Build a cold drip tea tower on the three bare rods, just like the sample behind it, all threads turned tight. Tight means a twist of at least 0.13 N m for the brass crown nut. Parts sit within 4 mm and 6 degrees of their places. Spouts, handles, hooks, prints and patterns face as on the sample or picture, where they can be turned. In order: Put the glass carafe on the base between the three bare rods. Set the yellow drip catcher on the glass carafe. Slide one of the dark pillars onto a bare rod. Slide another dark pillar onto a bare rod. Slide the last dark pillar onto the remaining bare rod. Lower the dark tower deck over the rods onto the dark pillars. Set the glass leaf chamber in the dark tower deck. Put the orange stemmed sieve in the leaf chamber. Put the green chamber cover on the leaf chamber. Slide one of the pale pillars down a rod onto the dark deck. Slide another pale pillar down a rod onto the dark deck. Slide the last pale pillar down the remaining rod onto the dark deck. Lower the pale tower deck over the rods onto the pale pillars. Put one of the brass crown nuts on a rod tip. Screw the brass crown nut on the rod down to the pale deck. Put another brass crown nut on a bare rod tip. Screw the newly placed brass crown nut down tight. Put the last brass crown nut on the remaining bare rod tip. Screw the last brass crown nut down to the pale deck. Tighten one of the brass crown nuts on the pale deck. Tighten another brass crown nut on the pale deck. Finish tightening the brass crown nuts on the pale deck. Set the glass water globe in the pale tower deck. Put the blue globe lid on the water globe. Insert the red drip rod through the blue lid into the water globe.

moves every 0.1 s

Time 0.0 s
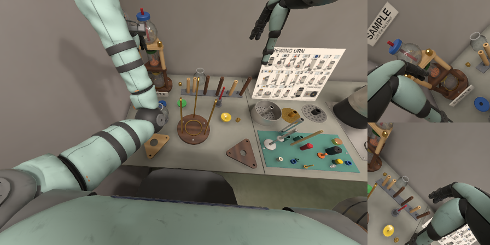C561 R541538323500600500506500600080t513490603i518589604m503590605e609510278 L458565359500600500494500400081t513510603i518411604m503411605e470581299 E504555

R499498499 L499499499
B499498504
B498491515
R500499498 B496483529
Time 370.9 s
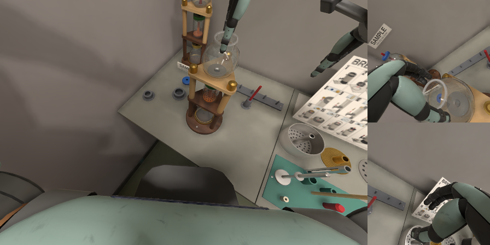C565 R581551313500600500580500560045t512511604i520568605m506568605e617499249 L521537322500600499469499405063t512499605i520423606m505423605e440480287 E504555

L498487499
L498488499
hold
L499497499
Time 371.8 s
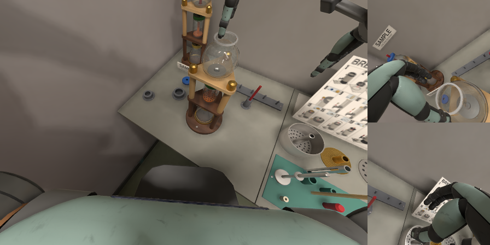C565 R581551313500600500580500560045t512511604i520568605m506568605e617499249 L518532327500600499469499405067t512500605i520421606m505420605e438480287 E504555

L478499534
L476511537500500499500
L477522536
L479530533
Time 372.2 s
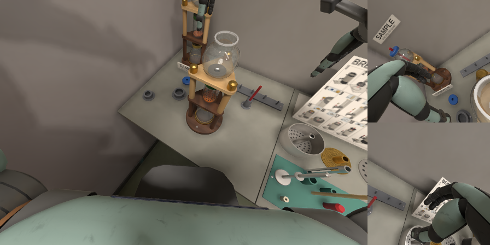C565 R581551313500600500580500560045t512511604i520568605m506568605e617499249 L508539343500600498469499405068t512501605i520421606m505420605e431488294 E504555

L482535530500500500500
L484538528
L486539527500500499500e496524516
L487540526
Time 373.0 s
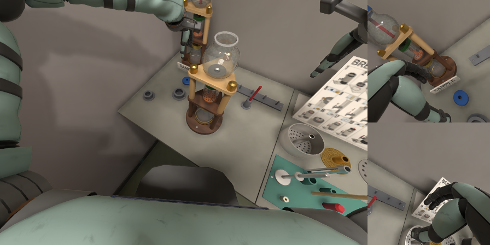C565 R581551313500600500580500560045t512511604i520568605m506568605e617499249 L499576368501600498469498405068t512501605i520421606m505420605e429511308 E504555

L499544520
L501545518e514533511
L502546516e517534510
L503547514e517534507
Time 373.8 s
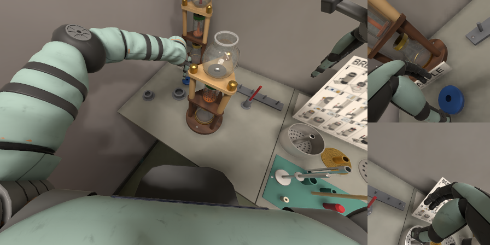C565 R581551313500600500580500560045t512511604i520568605m506568605e617499248 L500617381500600500468500405068t512501605i520421606m505420605e441540314 E504555

L501518501
L499508499
L499501498
hold
hold
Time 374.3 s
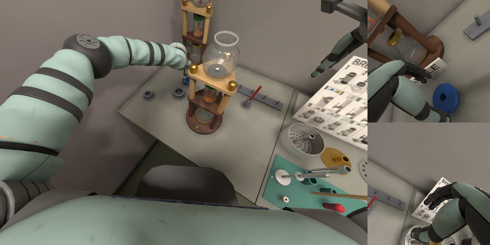C565 R581551313500600500580500560045t512511604i520568605m506568605e617499249 L500621381500600500468500405068t512501605i520421606m505420605e442545314 E504555

hold
L500504499500499500500
L500511499
L499513499
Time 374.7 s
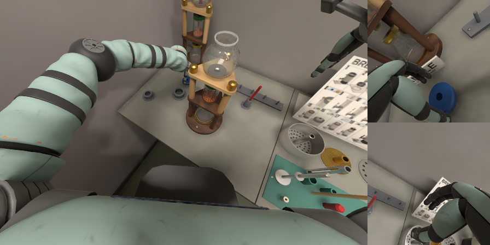C565 R581551313500600500580500560045t512511604i520568605m506568605e617499249 L501624381500600500469500405068t512501605i520421606m505420605e443547314 E504555

L498513499
L499511499
L499508498
hold
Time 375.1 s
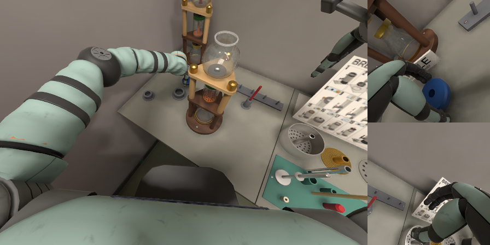C565 R581551313500600500580500560045t512511604i520568605m506568605e617499249 L501629381500600500469500405068t512501605i520421606m505420605e445551313 E504555

L499499498
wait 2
Lt500496500i500504500m500505500
hold
L498499498t500496500i500504500
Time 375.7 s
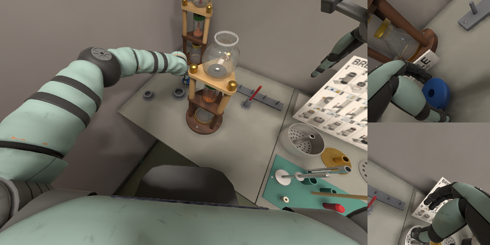C565 R581551313500600500580500560045t512511604i520568605m506568605e617499249 L501629381500600500469500405062t512498605i520423606m505423605e445551313 E504555

Lt500496500i500504500m500505500
Lt500496500i500504500m500505500
Lt500496500i500504500m500505500
Lt500496500i500504500m500505500
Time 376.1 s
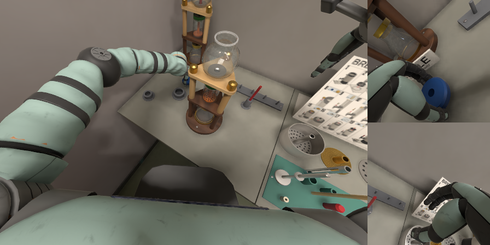C565 R581551313500600500580500560045t512511604i520568605m506568605e617499249 L500629381500600500469500405054t512495605i520427606m505428605e445551313 E504555

Lt500499500i500504500m501502500
Lt500501500i500504500m501500500
Lt500494500i500501500m500503499
Lt501487500i500503500m500506499
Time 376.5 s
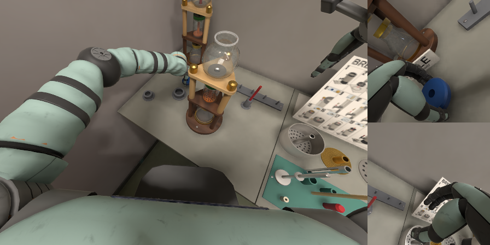C565 R581551313500600500580500560045t512511604i520568605m506568605e617499249 L500629381500600500469500405052t512494605i520430606m505430605e445551313 E504555

Lt501481498i499506499m500508498
L499493498
L499486498t501483498i499508499m500509498
L499476499e498483502
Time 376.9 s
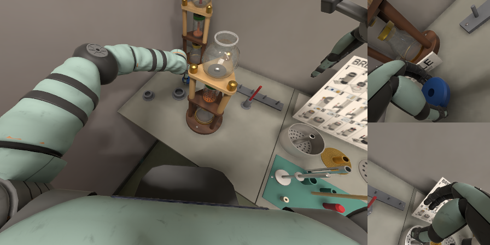C565 R581551313500600500580500560045t512511604i520568605m506568605e617499249 L500627381500600500469500405050t513492605i520430605m506430605e444549314 E504555

L499466498m500510499
L499457497
L500450496
L501447494
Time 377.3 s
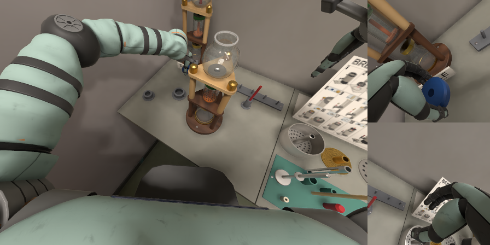C565 R581551313500600500580500560045t512511604i520568605m506568605e617499248 L501606380500600500469501405050t513492605i520430605m506430605e440536314 E504555

L501446492e493466496
L501446490
L502446487
L504448483
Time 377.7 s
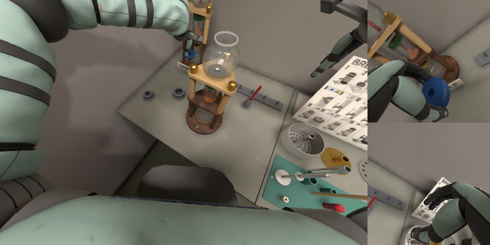C565 R581551313500600500580500560045t512511604i520568605m506568605e617499249 L502586377500600501469501405050t513492605i520430605m506430605e436521312 E504555

L505450479
L506451474
L507453471e499468487
L509455470
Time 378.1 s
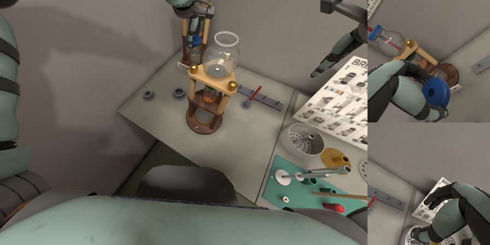C565 R581551313500600500580500560045t512511604i520568605m506568605e617499249 L506562364500600501469501405050t513492605i520430605m506430605e433507306 E504555

L509455470t499484498
L509455470
L510455470
L511458468
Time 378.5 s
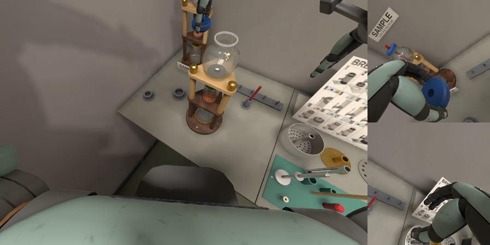C565 R581551313500600500580500560045t512511604i520568605m506568605e617499249 L510543351500600501469501405050t512492604i520430605m506430605e434495300 E504555

L513461464
L513466460
L514472456
L514480456e511479479
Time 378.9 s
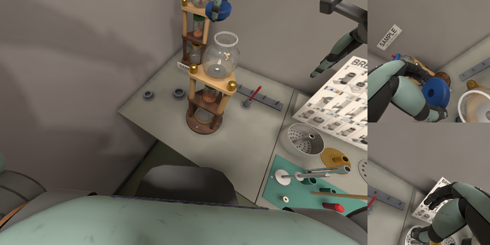C565 R581551313500600500580500560045t512511604i520568605m506568605e617499249 L517530334500600501469501405050t512493604i520430605m506430605e437484291 E504555

L513490459
L510500468
L505509483t502483498
L500511494
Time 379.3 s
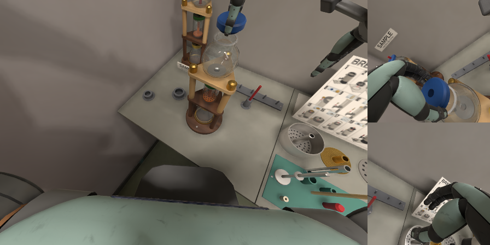C565 R581551314500600500580500560045t512511604i520568605m506568605e617499249 L521531323500600500469500405050t512492604i520430605m506430605e440479285 E504555

L498505498
hold
hold
hold
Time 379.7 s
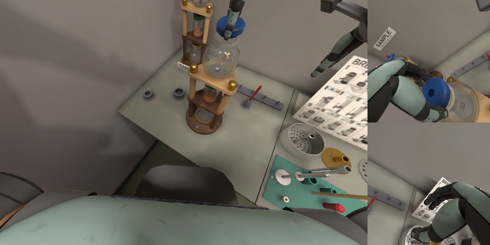C565 R581551313500600500580500560045t512511604i520568605m506568605e617499249 L521532322500600500469500405050t513492604i520430605m506430605e440479285 E504555

L499500499501500502500
L499503500502500504500
L499505500501500503500
L499506499
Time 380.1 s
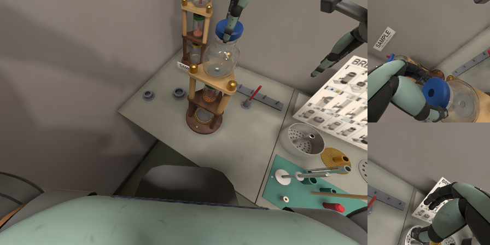C565 R581551313500600500580500560045t512511604i520568605m506568605e617499249 L521534323496600501469500405050t513492604i520430605m506430605e442479285 E504555

L499506499
L499505499
hold
hold
hold
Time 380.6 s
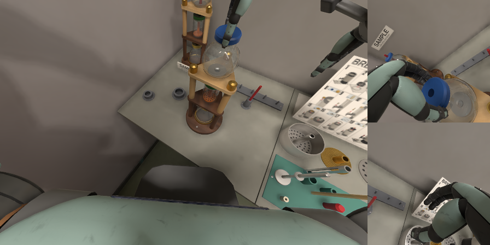C565 R581551313500600500580500560045t512511604i520568605m506568605e617499249 L521536323496600501469500405050t513492604i520430605m506430605e442479286 E504555

E491491
E468467
E437436
E412411
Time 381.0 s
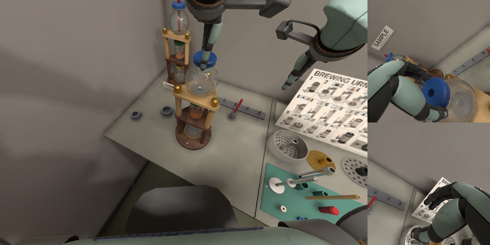C555 R566554323500600500569500572045t512511604i520568605m506568605e613502265 L506539322496600501485500401050t513492604i520430605m506430605e434482273 E494546

L499499499 E405403
E420418
E450449
hold
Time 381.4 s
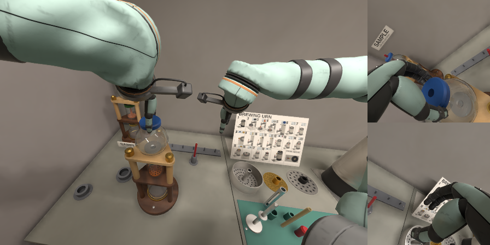C536 R536560335500600500545500590045t512511604i520568605m506568605e597508294 L478546316496600500515500401050t513493604i520430605m506430605e424489248 E477528

hold
Lt500483498m500509498
hold
hold
hold
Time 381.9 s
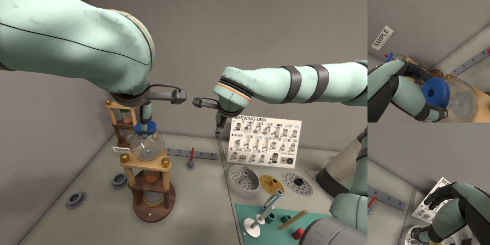C534 R533561336500600500542500591045t512511604i520568605m506568605e595509296 L476547315496600499518500402050t512492604i520430605m506430605e424490246 E475526

R497505502t500504500i500497500m500497500 Lt500488499i500505500m500507499
R493513507500499500500t500510500i500491500m500491500 Lt500497500i500502500m500502500
R489522513500498500500t500504500i500498500m500498500 Lt500501500i500499500m500499500
R486530518500498500500t501517497i499492499m500493498 Lt500501500i500498500m500499500
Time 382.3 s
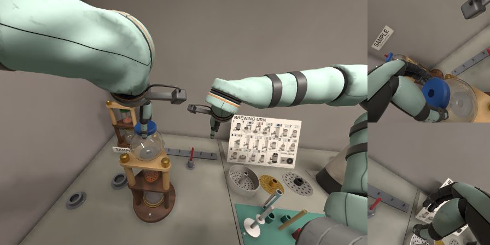C534 R529569340500600500540500592033t513517604i520563605m506563605e592509300 L476547315496600500518500402052t512494604i520429605m506429605e424490246 E475526

R484535521500498500500t500502500i500497500m500497500 Lt500501500i500498500m500498500
R483537522501497500500t500502500i500496500m500496500 L499497498t500502500i500497500m500497500
R482538523501497500500t500498501i501497500m500497501 L499491498t500506500i500494500m500493500
R482537523501497501500t501507499i500497500m500497500 L499484499t500507500i500492500m500492500
